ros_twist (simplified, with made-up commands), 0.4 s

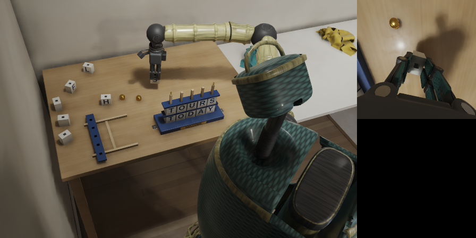R 734 -354 99, 1 0 -100, 60 -80 1, 31. Base. Camera -58 623 1178, 36 -56 -75, -80 -60 6

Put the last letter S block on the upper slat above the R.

twist: {linear: {x: -0.220, y: 0.012, z: 0.148}, angular: {x: 0.01, y: -0.01, z: 0.28}}
gripper: {position: 0.021}
cmd_vel: {linear: {x: 0.000, y: 0.000}, angular: {z: 0.000}}
